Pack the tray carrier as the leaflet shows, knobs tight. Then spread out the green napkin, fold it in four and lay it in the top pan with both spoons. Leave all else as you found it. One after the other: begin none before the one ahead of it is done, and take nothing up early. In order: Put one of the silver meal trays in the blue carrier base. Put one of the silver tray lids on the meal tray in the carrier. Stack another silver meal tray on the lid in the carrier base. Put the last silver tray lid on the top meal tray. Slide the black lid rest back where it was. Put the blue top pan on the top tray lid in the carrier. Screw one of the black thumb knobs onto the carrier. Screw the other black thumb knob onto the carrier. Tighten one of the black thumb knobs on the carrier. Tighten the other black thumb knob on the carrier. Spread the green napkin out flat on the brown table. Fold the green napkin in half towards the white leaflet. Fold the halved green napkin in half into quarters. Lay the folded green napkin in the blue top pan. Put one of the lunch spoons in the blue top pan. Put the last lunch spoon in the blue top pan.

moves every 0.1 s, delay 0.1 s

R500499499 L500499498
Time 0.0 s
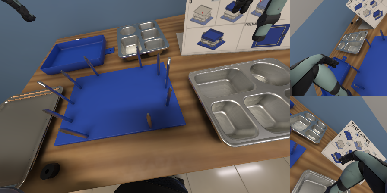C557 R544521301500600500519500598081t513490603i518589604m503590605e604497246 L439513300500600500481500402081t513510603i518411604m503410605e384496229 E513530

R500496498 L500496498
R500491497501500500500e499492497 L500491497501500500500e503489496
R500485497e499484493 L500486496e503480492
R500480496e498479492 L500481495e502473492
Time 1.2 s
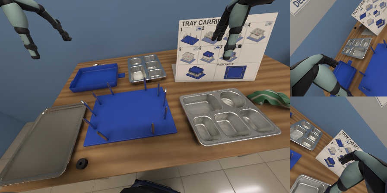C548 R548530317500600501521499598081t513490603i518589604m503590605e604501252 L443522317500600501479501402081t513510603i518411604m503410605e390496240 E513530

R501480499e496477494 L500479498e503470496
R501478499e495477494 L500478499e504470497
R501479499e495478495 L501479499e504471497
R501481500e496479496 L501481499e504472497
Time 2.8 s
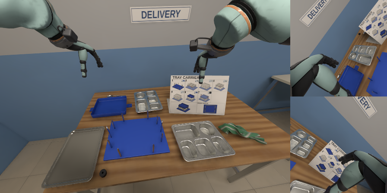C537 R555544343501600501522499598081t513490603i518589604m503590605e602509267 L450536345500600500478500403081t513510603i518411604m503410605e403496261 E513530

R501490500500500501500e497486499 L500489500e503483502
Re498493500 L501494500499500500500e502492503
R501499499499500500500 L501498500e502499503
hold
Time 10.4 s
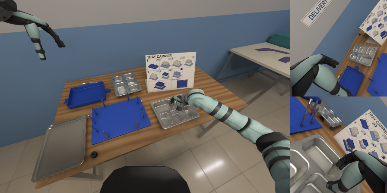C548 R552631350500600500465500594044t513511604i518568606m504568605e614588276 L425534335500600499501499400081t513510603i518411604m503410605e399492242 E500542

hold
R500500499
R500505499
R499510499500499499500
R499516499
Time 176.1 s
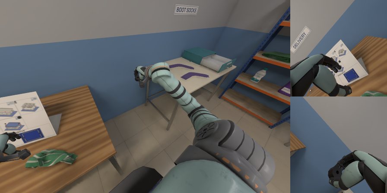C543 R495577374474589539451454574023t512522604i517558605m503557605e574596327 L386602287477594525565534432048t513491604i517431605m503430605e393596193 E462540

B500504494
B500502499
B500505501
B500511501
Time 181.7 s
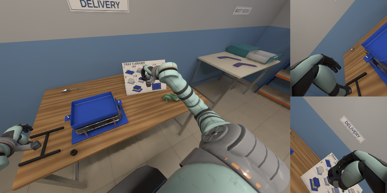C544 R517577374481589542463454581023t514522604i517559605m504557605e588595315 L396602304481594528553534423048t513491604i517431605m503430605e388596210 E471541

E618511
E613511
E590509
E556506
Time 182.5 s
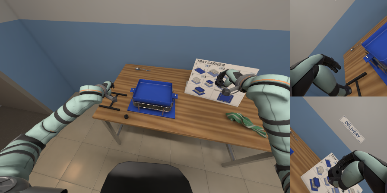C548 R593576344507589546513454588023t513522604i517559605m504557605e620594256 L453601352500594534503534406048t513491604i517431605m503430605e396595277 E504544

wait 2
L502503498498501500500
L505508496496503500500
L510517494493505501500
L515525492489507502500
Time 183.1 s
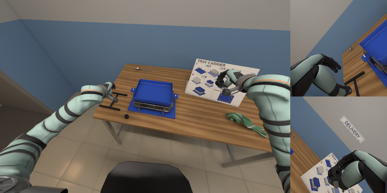C548 R593576344507589546513454588023t513522604i517559605m504557605e620594256 L455604351500595530500530405048t513491604i517431605m503430605e397595277 E504544

L518530490486508501500
L519534489486508501500
L518537490487508501500
L515539491489507501500
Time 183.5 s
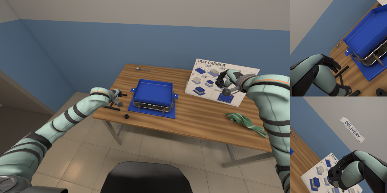C548 R593576344507589546513454588023t513522604i517559605m504557605e620594256 L462617347500599513489513401048t513491604i517431605m503430605e400598278 E504544

L509538494493505501500
L505537496496502500500
Rt501519494 L502536498
L500534499
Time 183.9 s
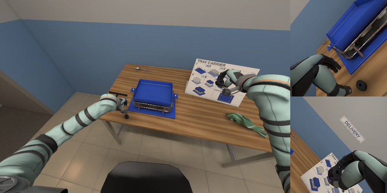C548 R593576343507589546513454588023t513522604i517559605m504557605e620594256 L467636344500600500482500402048t513491604i517431605m503430605e404603276 E504544

L499525499500501500500
L500515499
L500507499
hold
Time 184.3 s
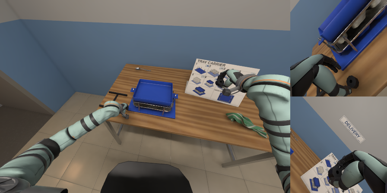C548 R593576344507589546513454588023t512522604i517559605m504557605e620594256 L467647344500600500481500402048t513491604i517431605m503430605e405606274 E504544

hold
hold
L499504499
L499511499501499500500
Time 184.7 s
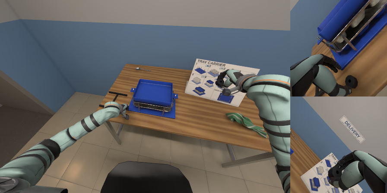C548 R593576344507589546513454588023t512522604i517559605m504557605e620594256 L467647344500600500481500402048t513491604i517431605m503430605e405606274 E504544

L499515499
L499516499
L500515499
L500512499
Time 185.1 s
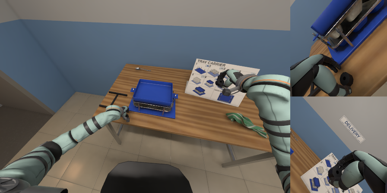C548 R593576344507589546513454588023t512522604i517559605m504557605e620594256 L467655344500600500482500402048t513491604i517431605m503430605e407608272 E504544

L499506499
hold
hold
Lt500496500i500503500m500502500
Lt500490500i500508500m500508500
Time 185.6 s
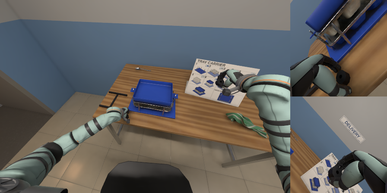C548 R593576344507589546513454588023t512522604i517559605m504557605e620594256 L467657344500600501482500402047t513491604i517431605m503430605e407608271 E504544

Lt500487500i500512500m500512500
Lt500489500i500511500m500512500
Lt500496500i500503500m501500500
Lt501491497i500506498m501500499
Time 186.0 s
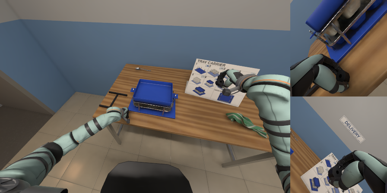C548 R593576344507589546513454588023t512522604i517559605m504557605e620594256 L467657344500600501482500402026t513481605i517441606m503442605e407608271 E504544

Lt502483495i500510497m500502499
Lt502482495i500512497m500504499
Lt502483495i499515496m500505499
Li499515496m500505499
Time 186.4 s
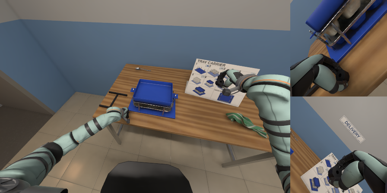C548 R593576344507589546513454588023t512522604i517559605m504557605e620594256 L467657344500600501482500402024t513477604i518440605m503442604e407608271 E504544

Lt501483495m500505499
hold
hold
L500493500
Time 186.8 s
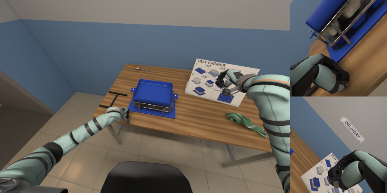C548 R593576344507589546513454588023t512522604i517559605m504557605e620594256 L467657344500600501482500402023t512478604i517441605m503442604e407608271 E504544

L500486499e496494505
L500478499
L500471499
L499462499
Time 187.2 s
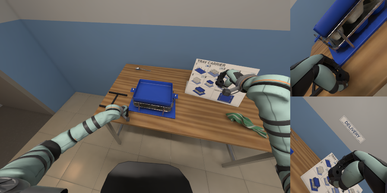C548 R593576344507589546513454588023t512522604i517559605m504557605e620594256 L467649344500600501482501402023t512478604i517441605m503442604e405606273 E504544

L499455500
L500452499
L500451499
L499453499
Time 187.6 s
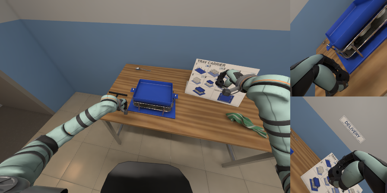C548 R593576344507589546513454588023t512522604i517559605m504557605e620594256 L467628344500600501482501402023t512478604i517441605m503442604e403601278 E504544

L500459499
L500470500
L499482500
L499491499
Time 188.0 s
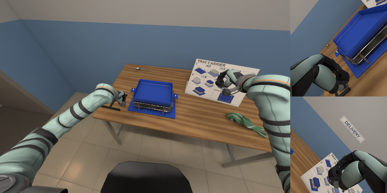C548 R593576344507589546513454588023t512522604i517559605m504557605e620594256 L467615344500600501482501402023t512478604i517441605m503442604e403596283 E504544

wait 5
L500499499
hold
hold
R496502502499498500500 L501499503500498500500
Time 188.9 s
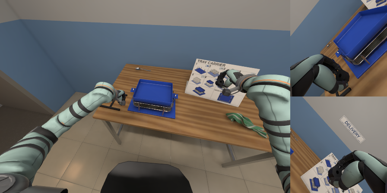C548 R593576344507589546513454588023t512522604i517559605m504557605e620594256 L467615344500600501482500402023t512478604i517441605m503442604e403596284 E504544

R491508507497496500500 L503499509500496500500
R484516514494494499500 L505499519500492500500
R477524520491491499500 L507499529500487500500
R473529524489489499500 L509500535500485500500
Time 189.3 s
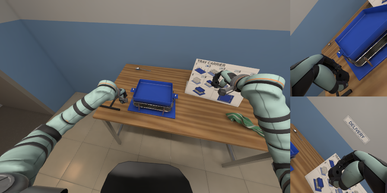C548 R588582348505592540506460591023t512522604i517559605m504557605e618595261 L469615351500600500491500400023t512478604i517441605m503442604e410595290 E504544

R471531526488488499500 L510500537500484500500
R469532526488487499500 L510499538501483500500
R469532526489487499500 L510498539501482500500
R469532526489488499500 L510499539501482500500
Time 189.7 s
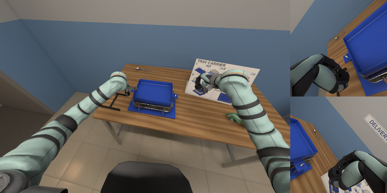C548 R575597359501597523488477597023t512522604i517559605m504557605e610594272 L473616368500600499517499401023t512478604i517441605m503442604e425592299 E504544

R469532526488488499500 L510499538501483500500e536480522
R471529524489488500500 L509499535501484500500e535477520
R473526522491489500500 L508498531501486500500
R480519515494492499500 L506498522502490500500
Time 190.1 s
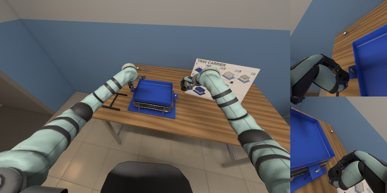C548 R562611370500600505471495595023t512522604i517559605m504557605e599592284 L477616384500600499541499409023t512478604i517441605m503442604e440582307 E504544

R488510508496495500500 L503498512502494500500
R494503503498498500500 L500497504501497500500
L499498500
hold
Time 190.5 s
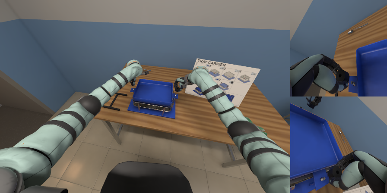C548 R558616373500600499465501594023t512522604i517559605m504557605e595591287 L479616390500600499548500412023t512478604i517441605m503442604e445579309 E504544

L500498499
R500499499 L500499499
R500503499 L500502498t503482495m501505498
R500507498 L499507496
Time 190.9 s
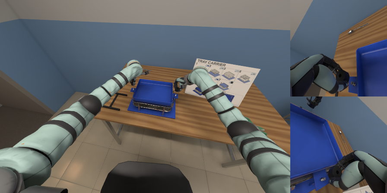C548 R558617373500600500465500594023t512522604i517559605m504557605e595591287 L479617390500600500548500412023t512478604i517441605m503443604e445580309 E504544

R500512497 L499511495
R501515496 L498514495
R501513497 L499512497
R500509498 L499508498
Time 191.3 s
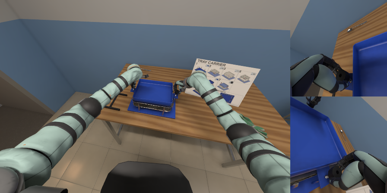C548 R558623373500600500465500594023t512522604i517559605m504557605e595594285 L479623389500600500548500412023t514478604i518441605m504443604e445582308 E504544

R500506499 L499506498
R499505499 L499505498
R499503499 L499503498
R499502499 L499502499t500485496i499513497m500503499
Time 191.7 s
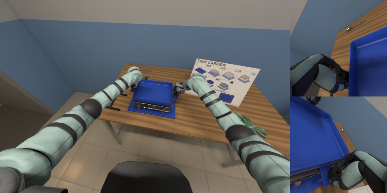C548 R558626373500600500465500594023t512522604i517559605m504557605e594595284 L478626388500600500548500412023t514478604i518441605m504443604e445583307 E504544

L500500499t500488497i500511497m500502499
hold
hold
Li499510498
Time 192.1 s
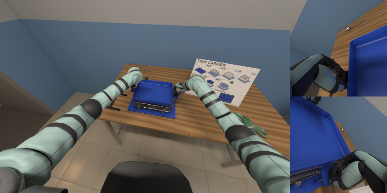C548 R558627373500600500465500594023t512522604i517559605m504557605e594595284 L479626389500600500548500412024t512479604i518442605m504442604e445583307 E504544

hold
hold
hold
L499498498
